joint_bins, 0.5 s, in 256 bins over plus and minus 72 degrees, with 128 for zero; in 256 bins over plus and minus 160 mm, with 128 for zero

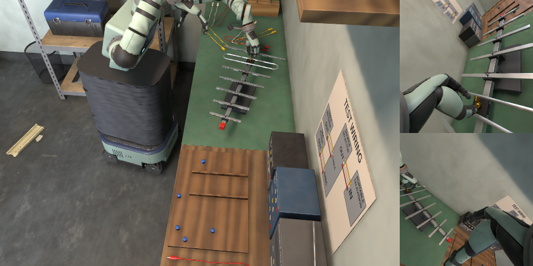R joints 139 80 -54 90 158 -151 106, 484 -266 453, 0 0 -100, 100 0 0, 81, tips 13 -10 103, 18 89 104, 3 90 105. L joints 108 54 -70 85 104 -72 41, 664 67 141, 0 1 -100, -79 61 0, 8, tips 13 -24 105, 13 -54 105, 5 -37 62. Torso joints 97. Base. Camera 847 -1297 1134, -20 62 -76, 95 31 -1

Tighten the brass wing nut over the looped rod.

129 128 127 127 129 127 128 255 128 128 128 128 128 128 128 128 128 127 129 126 129 128 133 124 27 128 128 128 128 128 128 128 128 128 127 128 128 128
